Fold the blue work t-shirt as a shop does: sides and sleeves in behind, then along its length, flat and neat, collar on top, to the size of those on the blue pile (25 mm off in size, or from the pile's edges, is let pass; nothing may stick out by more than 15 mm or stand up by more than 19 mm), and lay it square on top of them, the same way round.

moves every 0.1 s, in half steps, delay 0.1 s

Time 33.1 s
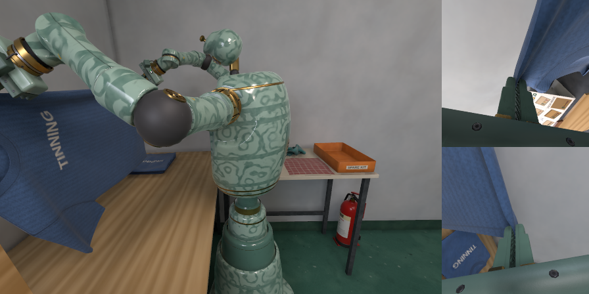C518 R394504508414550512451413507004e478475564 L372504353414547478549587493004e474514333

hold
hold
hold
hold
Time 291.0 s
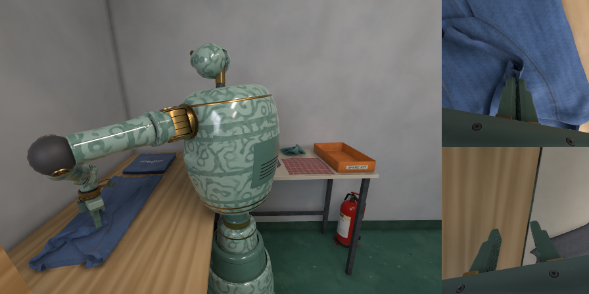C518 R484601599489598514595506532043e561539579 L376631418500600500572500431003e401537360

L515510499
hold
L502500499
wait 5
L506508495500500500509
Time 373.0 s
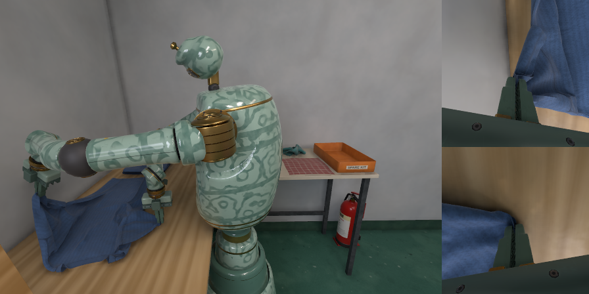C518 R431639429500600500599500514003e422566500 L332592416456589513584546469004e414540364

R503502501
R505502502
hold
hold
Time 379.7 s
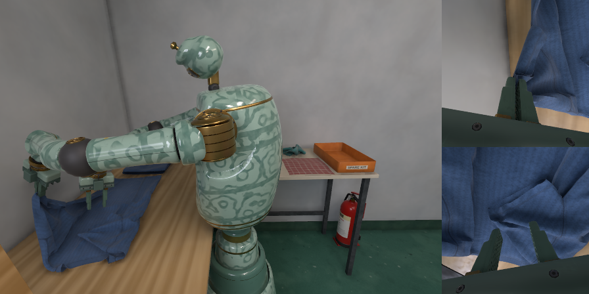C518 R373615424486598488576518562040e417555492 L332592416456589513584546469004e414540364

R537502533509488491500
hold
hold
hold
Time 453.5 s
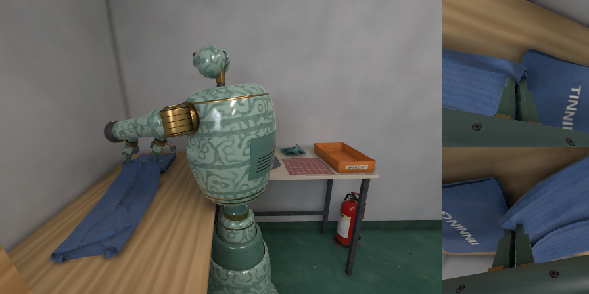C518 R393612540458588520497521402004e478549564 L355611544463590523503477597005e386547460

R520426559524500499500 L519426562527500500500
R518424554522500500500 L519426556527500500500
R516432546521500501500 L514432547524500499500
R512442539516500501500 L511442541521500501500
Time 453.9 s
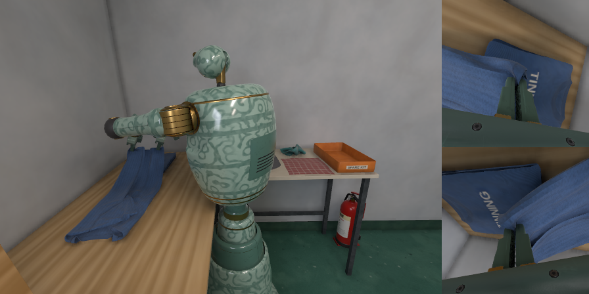C518 R397596552457584534497536407004e481539571 L359596556464585539502459591005e386543462

R509460527512500501500 L508458530515500499500
R505472520509500500500 L504472518511502499500
R503486510 L504486507
L501494502503500501500
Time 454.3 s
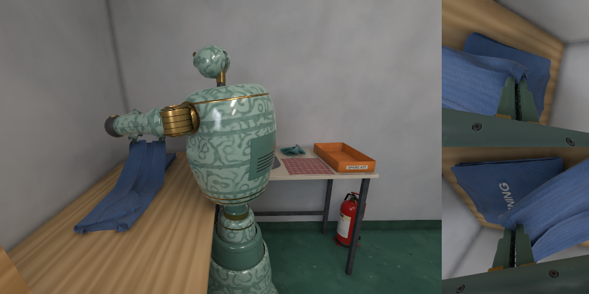C518 R399589558457581540497544410004e483534573 L360589562464581547503450587004e386542463

hold
hold
L501500497
hold
hold
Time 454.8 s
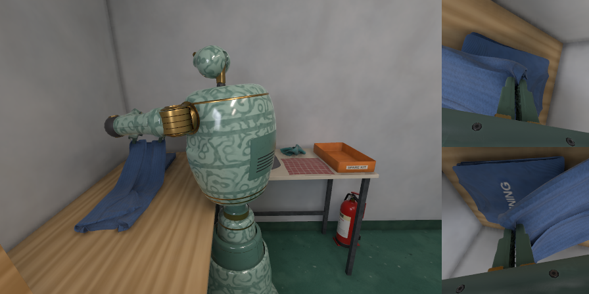C518 R399589558457581541497544410004e483533573 L360588562464580548503450587004e386542463

hold
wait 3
R503488505 L501488506
R502474513502500499500 L502474513503500501500
R503454519504500500500e507468505 L503454519
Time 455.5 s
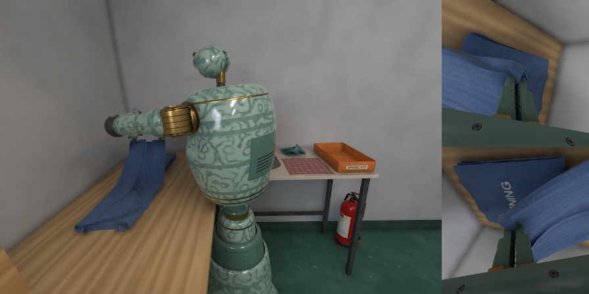C518 R399587559457581541497544410004e483533574 L360587563464580548503450586004e386541463

R503442521e507460505 L503440523504500500500
R503430521506500499500 L503428523506500499500
R503426519506500499500 L502426517506500499500
R501428511507500501500 L501428511507500501500
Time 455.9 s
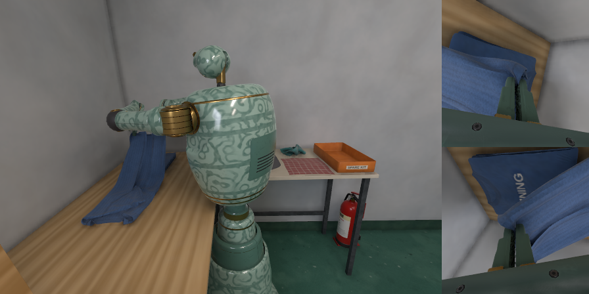C518 R399575563457579543498547412004e485526575 L361575567464579550502447585004e388536466

R500438500506502499500 L501438502507500501500
R500448478499502498500 L501446479502500499500
R498454454490502498500 L498454456495502498500
R497464435486500498500 L496466433490502498500
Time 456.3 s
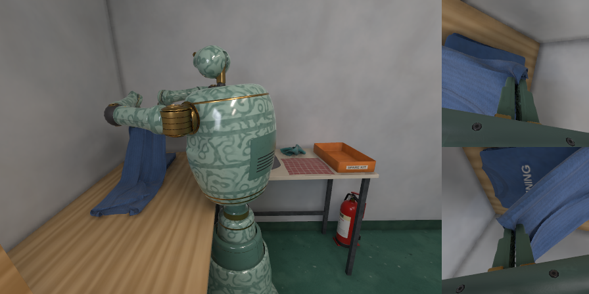C518 R399563561458579544497548412004e485518573 L361562566464578552502445584004e387530465

R496476419484500499500 L498476419489502496500
R497488417484500499500 L499490416487500497500
R498498419481500498500 L498496419487500497500
R498504423479500499500 L499504422486500498500
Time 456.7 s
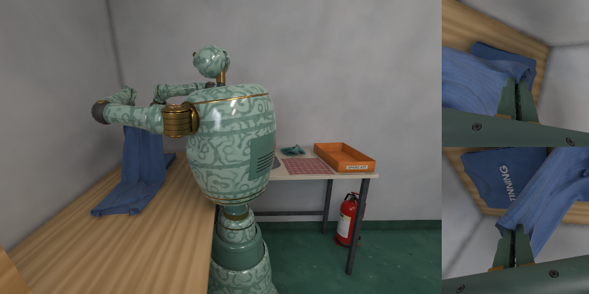C518 R398559545459584535498537407004e481514567 L360558550466582546503452588004e383525453

R498506423480500501500 L498506423486502498500
R499508431484500499500 L499510429488502499500
R499508440487500500500 L499510440490500498500
R499506458488500499500 L501508457493500499500
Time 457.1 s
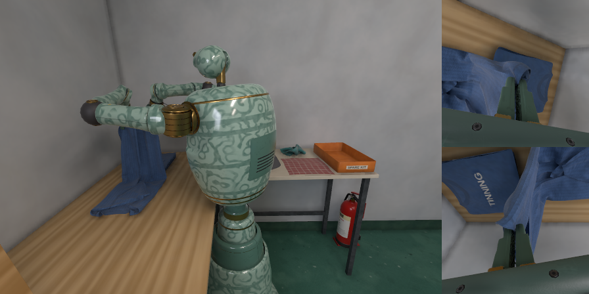C518 R397560530460588524497525403004e477514562 L359560535467586539503459591004e380524442

R500506473 L502506472
R500504487 L502504486497500499500
R501500493498500501500
R502498499 L502498499498500501500
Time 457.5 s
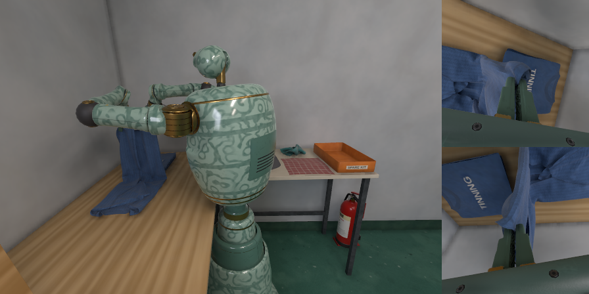C518 R397561525460589521497521402004e475514560 L359561530467587537503462592004e379524436

L503498501
hold
hold
hold
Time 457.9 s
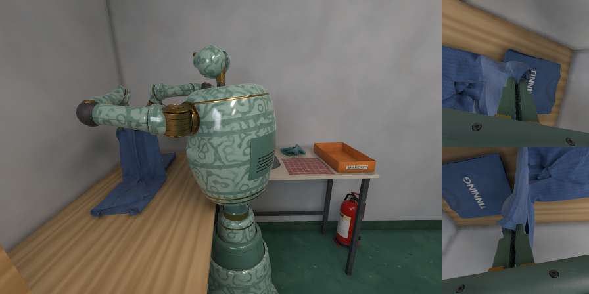C518 R397561525460589520497521402004e475514560 L359561530467587536503462593004e379524437

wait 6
R499510467491500500500 L499510467
R498520436485500501500 L498520436
R495526418482500500500 L495526418
R496524424482500500500 L496524424
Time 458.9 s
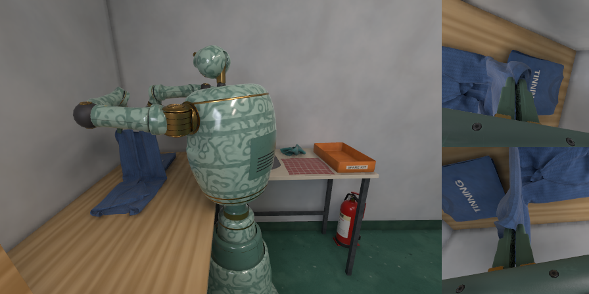C518 R397563520460590515497515401004e474516558 L359563524466587537503462593004e379525430

R499516453487500500500 L499516453
hold
L503498501
hold
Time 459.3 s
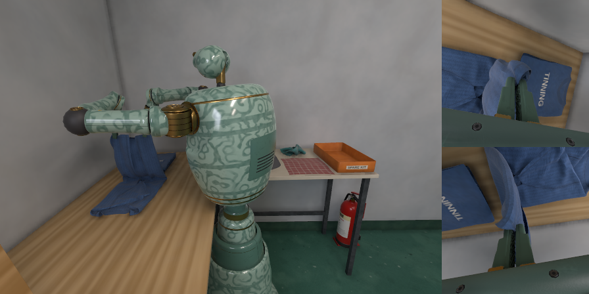C518 R396567509460591508497507400004e471519554 L358567513467587537503462592004e379528420

hold
hold
R501498502 L502498504 B500500502
R503498505500502500500 L504500507 B500500503
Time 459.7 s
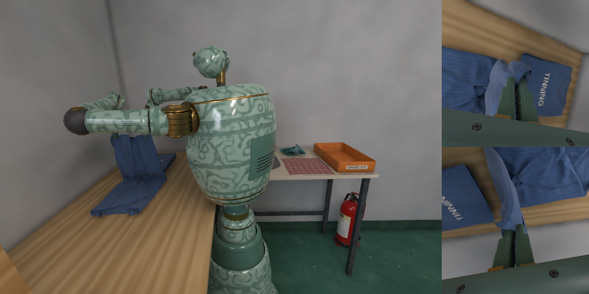C518 R396567509460591508497507400004e471519555 L358566513467587537503462593004e379528420

R504498507 L504500509500502500500 B500500504
R504500509500502500500 L505498511 B500500506
R505500511498504501500 L505498515500504500500 B500500508
R507500514 L507498519500504500500 B500500509
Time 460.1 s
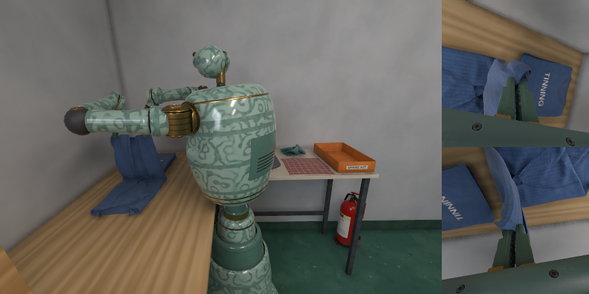C518 R396567509460591508497507400004e470518555 L358566513467587536503462593004e380528420

R508498516500504500500 L508498521500504500500 B500500510
R509498518500504500500 L510498524500504500500 B500500511
R510498520500506500500 L511498526500506500500 B500500513
R511498522500506500500 L510500529500506500500 B500500514
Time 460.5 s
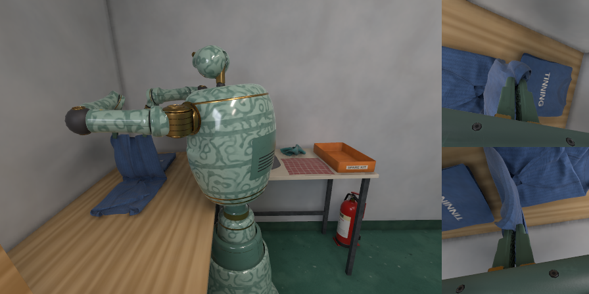C518 R396567509460591507497507400004e469518557 L358566514467587536503462593004e380527421

R511498522500506500500 L511500530500506500500 B500500515
R512498523500506500500 L511498532500506500500 B500500516
R513500527500506500500 L515498535500506500500e499492530 B500500518
R514500529500508500500 L514498538501508502500 B500500519
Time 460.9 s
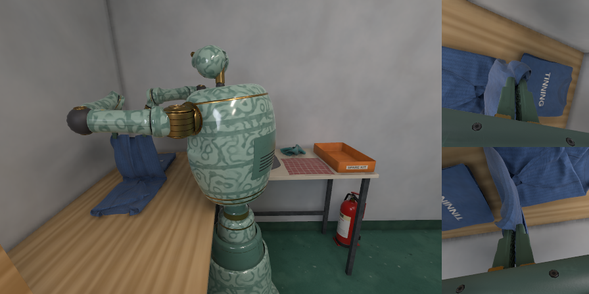C518 R396567509460591507497507400004e467517558 L358567513467587536503463593004e382527420

R514498529500508500500 L513498540501508502500 B500500519
R515498530500508500500 L515498544500508500500 B500500520
R516500532500508500500 L517498543500508500500 B500500521
R515500535500510500500 L518498545500508500500 B500500522
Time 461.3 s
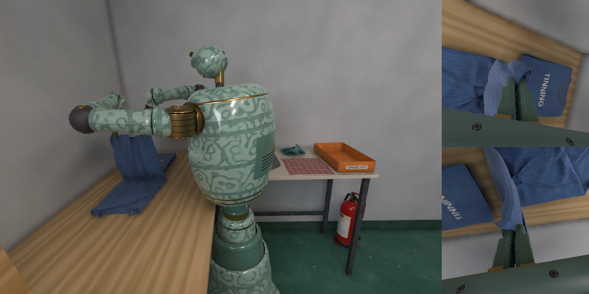C518 R396567509459591507497507400004e465516561 L358566513467587536503463593004e384526421

R516498532500510500500 L516498546500508500500 B500500523
R517498534500510500500 L517498547500510500500 B500500524
R518498536500508500500 L518500549500510500500 B500500524
R517498539499508498500 L519500551501510502500 B500500525
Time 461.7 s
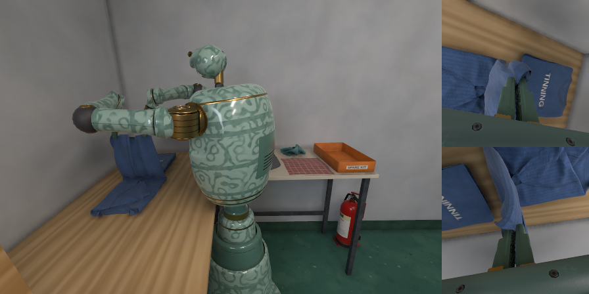C518 R396567509459591508497507400004e462515563 L358566513467587536502463593004e387526421

R517498539499510498500 L519498551501510502500 B500500525
R517500539500510500500 L519498551500510500500 B500500525
R517500539500510500500 L519498551500510500500 B500500525
R518498540500510500500 L519498553500510500500 B500500526
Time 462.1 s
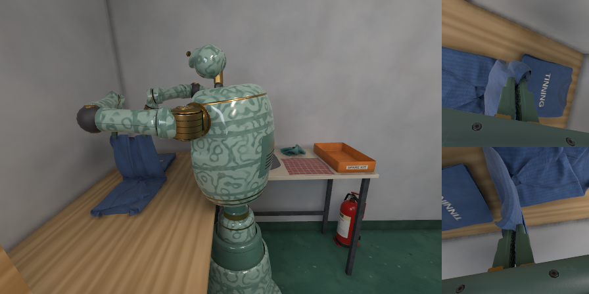C518 R396567509460591507498507400004e458514565 L358566513467587536503463593004e390526421

R519498539500510500500 L519498553500510500500 B500500526
R519498538500510500500 L519498553500510500500 B500501526
R519500538500510500500 L519498553501510502500 B500501526
R517500539502510499500 L517498552501510502500 B500500526
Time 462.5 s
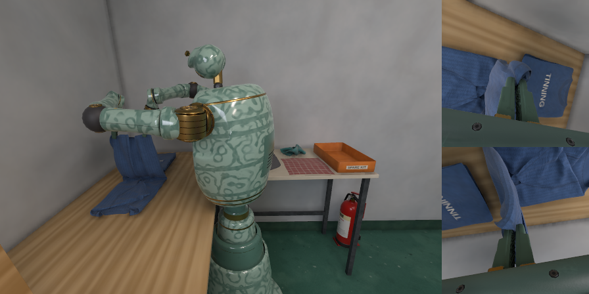C518 R396567508459591507498506400004e455513567 L358566513467587536502463593004e394526422

R517500539500510500500e518500527 L517498552500510500500 B500500526
R519498538500510500500e519502529 L519498551500510500500 B500500525
R517498539500510500500 L518498549500510500500 B500500524
R516498537500510500500 L517498547500510500500 B500500524
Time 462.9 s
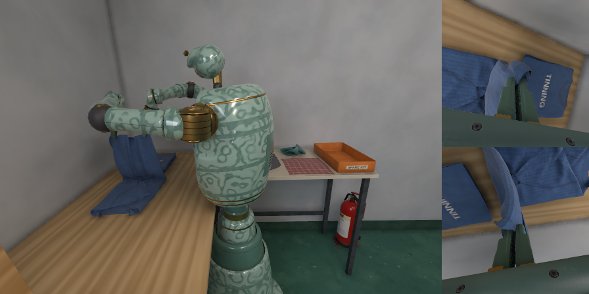C518 R395567508459591507498507400004e451513569 L357566512467587536502463593004e398526423

R518498536500510500500 L517498547501508502500 B500500524
R517498534500510500500 L517498547501508502500 B500500523
R514500533499510498500 L516500546500508500500 B500500522
R513500531499508498500 L515498544500508500500 B500500521
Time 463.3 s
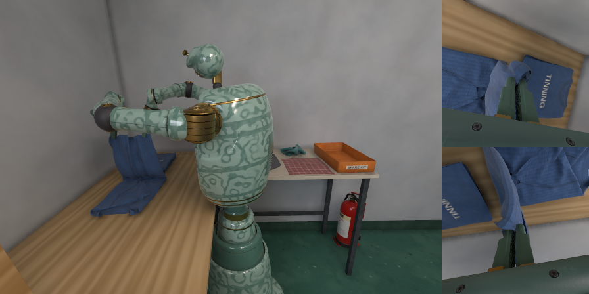C518 R396567508459591507498507400004e448512570 L357566512466587536502463593004e403526424

R515500530500508500500 L514498542500508500500 B500500521
R515498530500508500500 L515498539500508500500 B500500520
R514498529500508500500 L514498538500508500500 B500500519
R511498528500506500500 L513498536501506502500 B500500518
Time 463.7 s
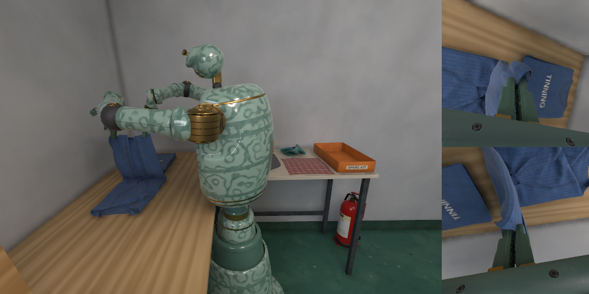C518 R395567508460591507498507400004e445511571 L357566511467587536502463593004e407526426

R510500524500506500500 L512500534501506502500 B500500517
R511500522500506500500 L511500532500506500500 B500500515
R511498522500506500500 L510498529500506500500 B500500514
R510498520500504500500 L509498527500506500500 B500500513
